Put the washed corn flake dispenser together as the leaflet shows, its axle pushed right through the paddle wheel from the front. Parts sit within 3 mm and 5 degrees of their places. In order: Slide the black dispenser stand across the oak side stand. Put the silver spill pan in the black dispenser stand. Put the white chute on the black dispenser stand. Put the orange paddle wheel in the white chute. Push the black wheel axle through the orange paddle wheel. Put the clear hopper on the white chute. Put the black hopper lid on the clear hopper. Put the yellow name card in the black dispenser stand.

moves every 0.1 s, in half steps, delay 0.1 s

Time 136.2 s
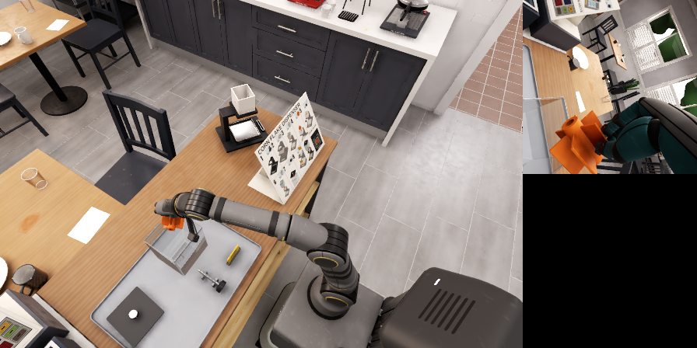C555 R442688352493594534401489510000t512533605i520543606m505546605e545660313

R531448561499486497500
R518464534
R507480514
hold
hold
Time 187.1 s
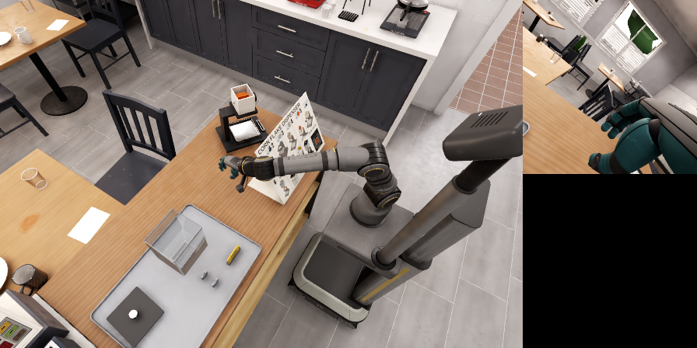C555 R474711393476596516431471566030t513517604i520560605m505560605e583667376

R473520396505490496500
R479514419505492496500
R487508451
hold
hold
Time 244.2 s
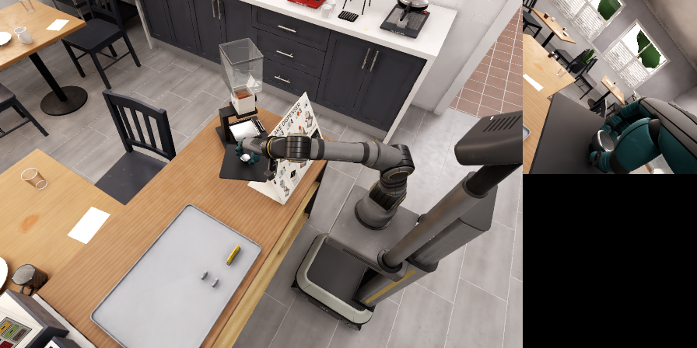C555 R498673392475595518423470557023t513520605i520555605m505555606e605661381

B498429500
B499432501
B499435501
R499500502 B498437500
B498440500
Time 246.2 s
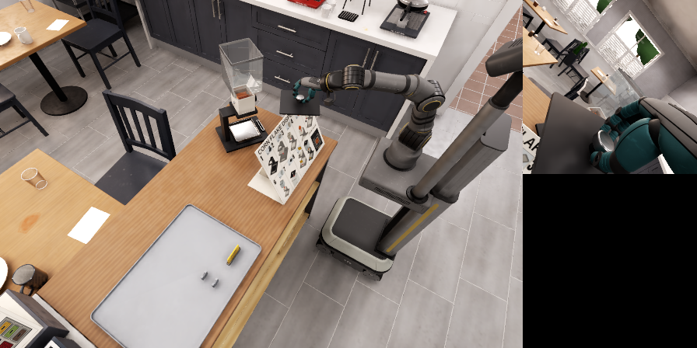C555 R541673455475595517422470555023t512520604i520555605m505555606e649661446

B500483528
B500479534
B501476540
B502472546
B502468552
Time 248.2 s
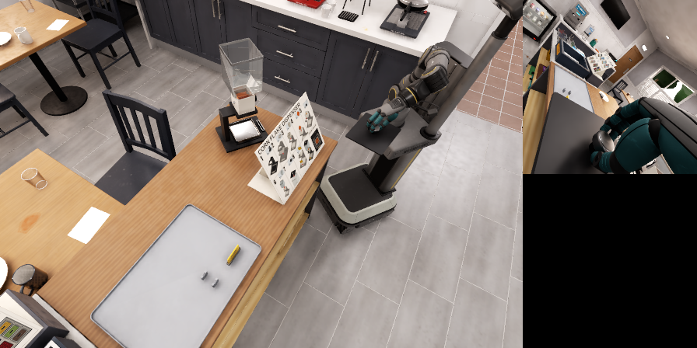C555 R605673418472595488412470465023t512520604i520555605m505555606e671661503

Rt502510498 B504452581
B503454578
B503455574
B503457570
B503460566
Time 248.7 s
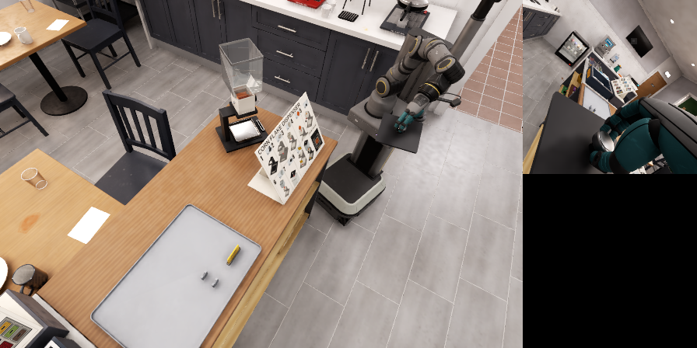C555 R627673420476595481425470441023t513520604i520555605m505555606e666661520

B502463562
B501466557
B501469551
B501473545
B501477539
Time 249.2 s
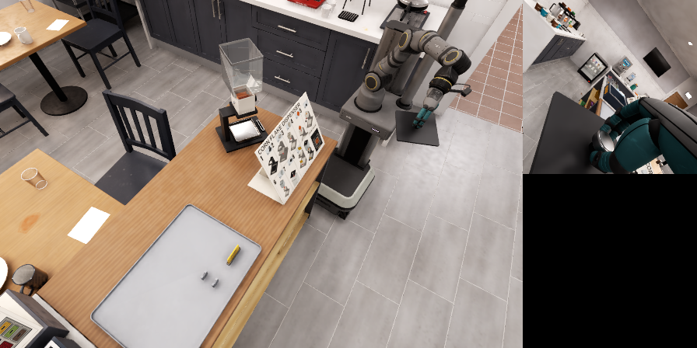C555 R641673426481595477439470427023t513520604i520555605m505555606e660661532

B501480533
B501484527
B500488520
B500492513
hold
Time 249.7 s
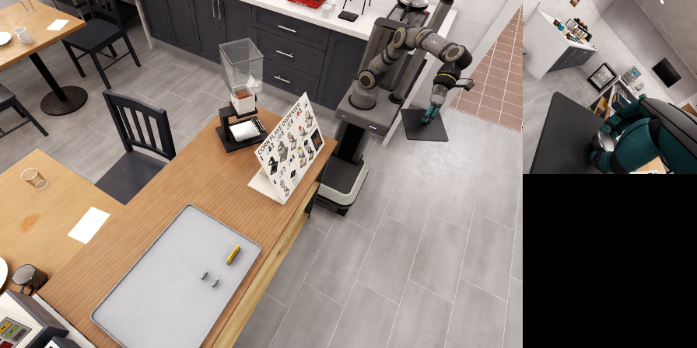C555 R648673429483595475446470422023t513520604i520555605m505555606e656661536

hold
hold
hold
hold
B500499500
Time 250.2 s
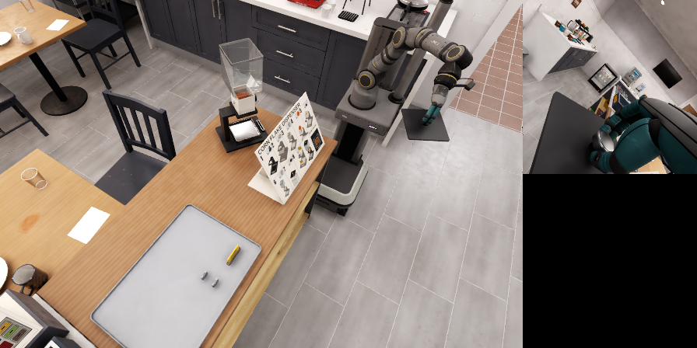C555 R648673429483595475446470422023t513520604i520555605m505555606e656661536

Rt500510498i499493498 B500493500
B501485500
B501475500
B501466500
B501458500
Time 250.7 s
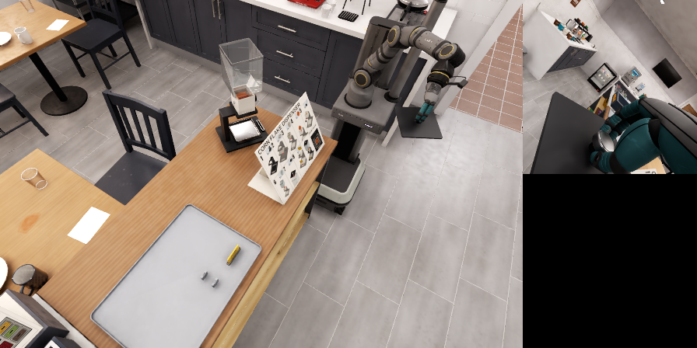C555 R639673433483595475446470422023t513520604i520555605m505555606e647661541

B502451500
B502445500
B502439499
B502435499
B503431500
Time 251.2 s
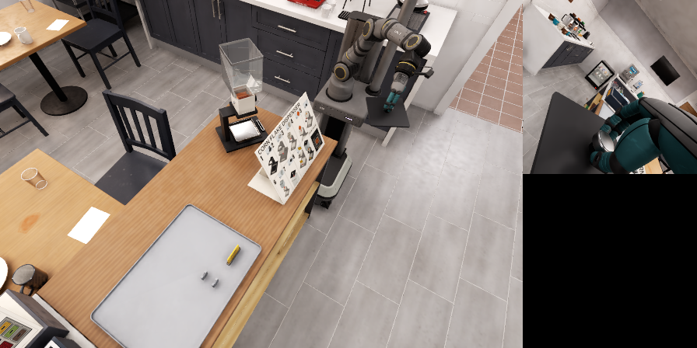C555 R612673448483595475446470422023t513520604i520555605m505555606e621661555

B503429500
B503429500
B502430500
B502431499
B502434499
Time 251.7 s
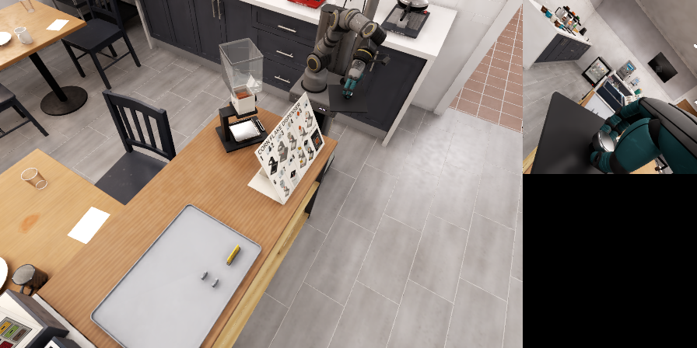C555 R579673466483595475445470422023t513520604i520555605m505555606e588661573

B503439500
B502445500
B502451500
B502458500
B501465500
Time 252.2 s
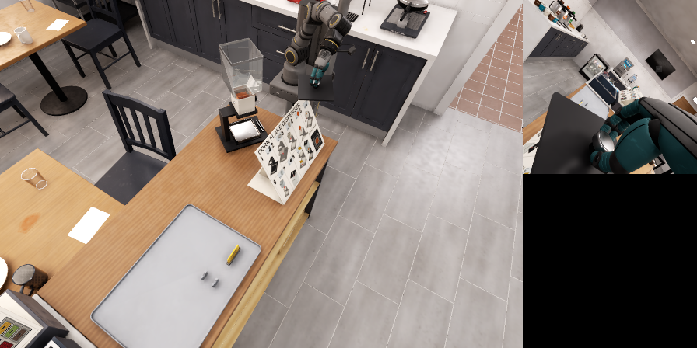C555 R554673479483595475445470422023t513520604i520555605m505555606e563661587

B501474500
B501484500
B500493500
hold
hold
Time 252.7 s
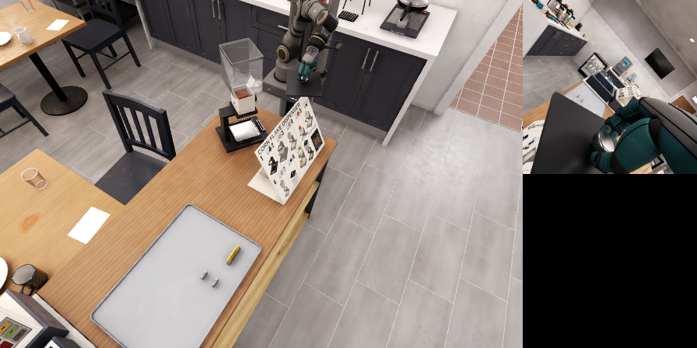C555 R547673483483595475445470422023t513520604i520555605m505555606e556661591

hold
hold
hold
hold
R493470503500496500500
R488438504500490500500
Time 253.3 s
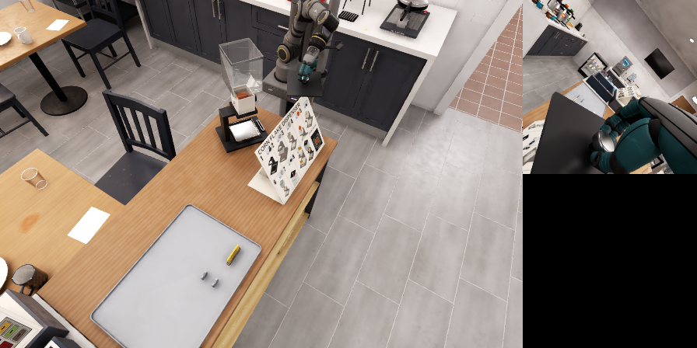C555 R547672483483595475446470422023t513520604i520555605m505555606e556661590

R473404511500484500500
R457388515500480500500
R436388525498478499500
R417398531498476499500
R397420540497476501500
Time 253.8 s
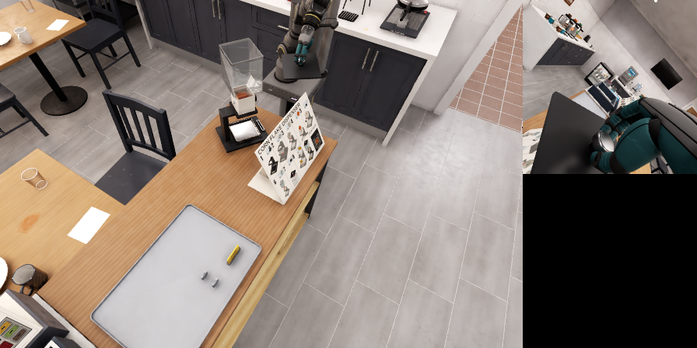C555 R538651487487595473457470415023t513520604i520555605m505555606e552663584

R384440546499476502500
R374462549499476502500
R369478553500478500500
R368494552498478499500
R368506552498478499500
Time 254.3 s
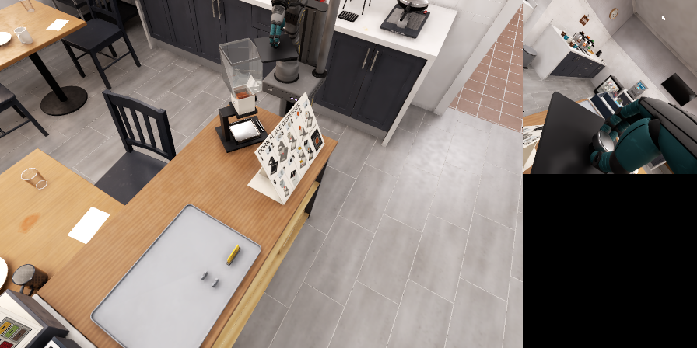C555 R512643497492595470473469409023t513520604i520555605m505555606e540661588

R370516551497478501500
R375522547500478500500
R394522540500482500500
R414518532500486500500
R448510521
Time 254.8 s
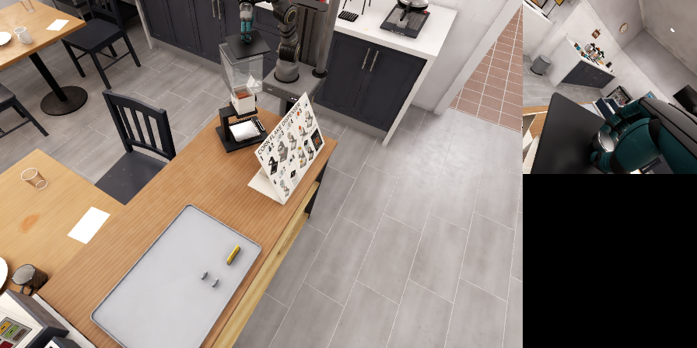C555 R488647506497595469486468406023t513520604i520555605m505555606e531662589

R473504511500496500500
R493500503500498500500
hold
hold
hold
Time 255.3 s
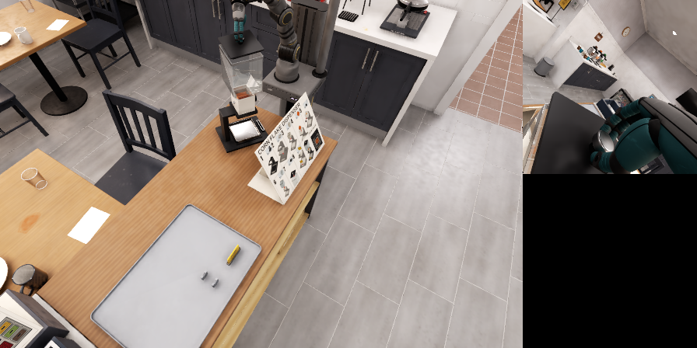C555 R485647508497595468488468406023t513520604i520555605m505555606e529663589

hold
R498504499499500502500
R499512497496500502500
R499516497495498504500
R501516498
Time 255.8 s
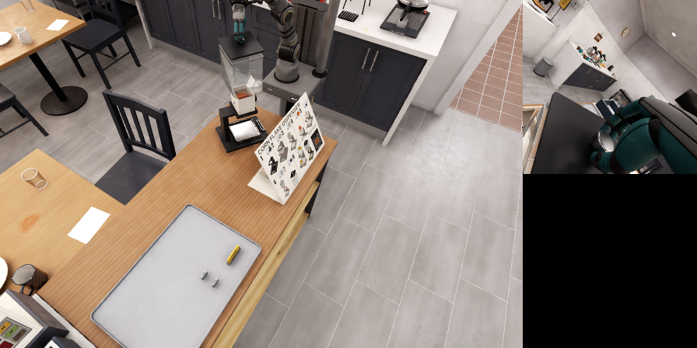C555 R485649507496594467489467406023t513520604i520555605m505555606e531661591

R500514500
R500516500
R500514500
R500514500
hold
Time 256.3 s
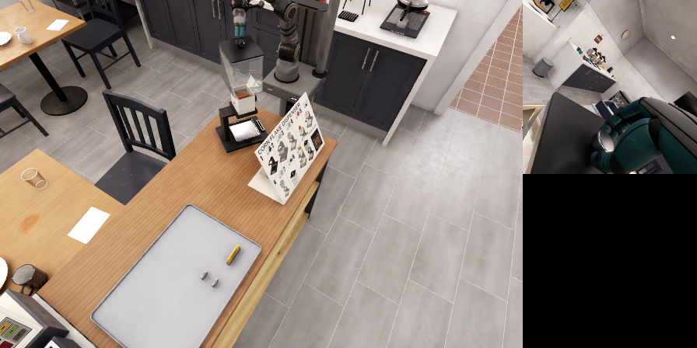C555 R486652507496594466490466407023t513520604i520555605m505555606e533660594

R497504501
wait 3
R500500500t501508499i499495499m501496499
Rt500503500i500498500m500499500
Rt500499500i500501500m500501500
Rt500499500i500501500m499501500
Rt500498500i500502500m500502500
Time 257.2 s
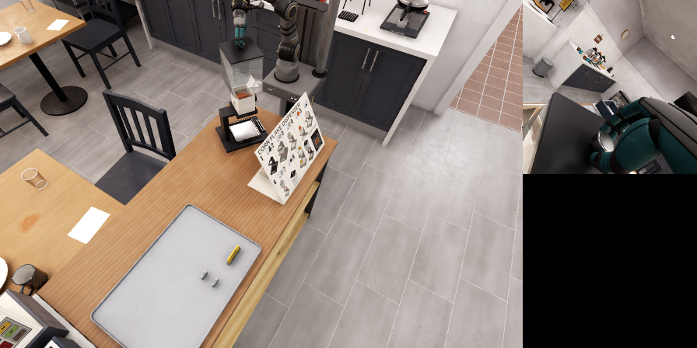C555 R486653507496594466490466407026t512518604i520557606m505557606e534660595

Rt500497500i500502500m500502500
Rt500493500i500507500m500507500
Rt501489500i500510500m500511499
Rt501488500
Rt501488500
Rt501488500m501502500
Rt500488500
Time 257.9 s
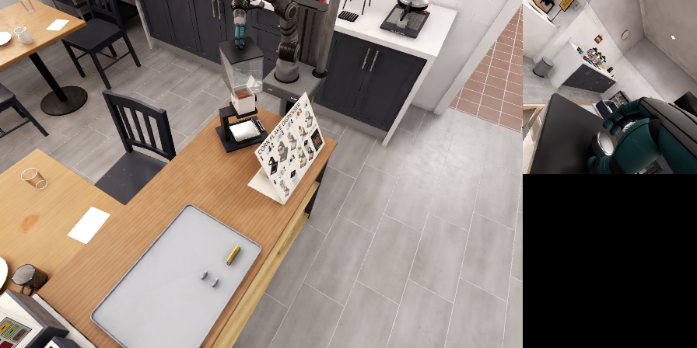C555 R486652507495594466490466407042t513513604i520567606m505568605e534660594

R496502499
R496484499t500489500
R496470499t500489500
R497468498t500495500
R498480499t500506500
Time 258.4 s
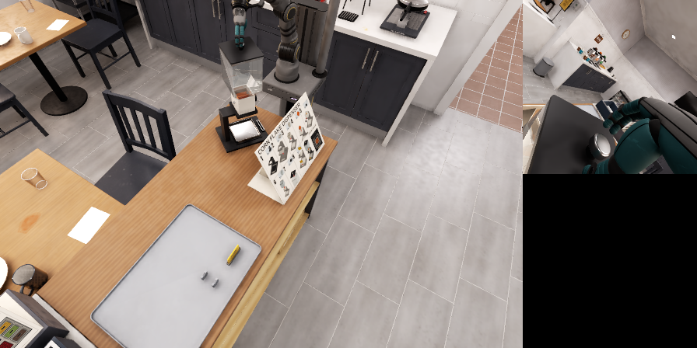C555 R486649507496594466490466406054t513501604i520567606m506568605e531661591

Rt500509500
Rt500508500
Rt500505500
hold
R512496496500502500500t500505500i500495500m500494500
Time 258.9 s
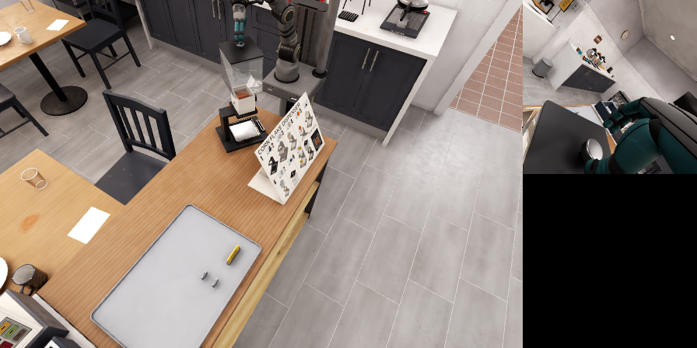C555 R486648507496594466490466407045t513510604i520567606m506568605e531662591

R537488488503504499500t500510500m500490500
R570482477506508499500t500510500i500495500m500495500
R599480467508510498500t500504500i500494500m500495500
R616490462511512498500t500503500i500495500m500497500
R625502460511514498500i500498499m500497499
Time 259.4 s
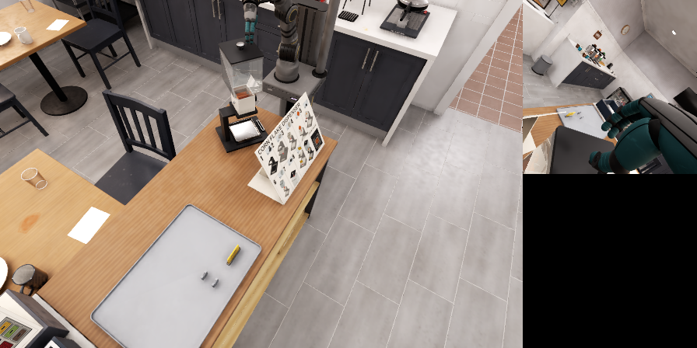C555 R500645502495595471484470406028t513519604i520559606m506559605e535661589

R625518460511514498500t500501500i500498500m500499500
R621532462511514498500t500502500i500498500m500498500
R615546463511512498500t500505499i500496500m500497500
R610556465511512498500t500501500i500499500m499500500
R596560467509510497500i500501500m500501500
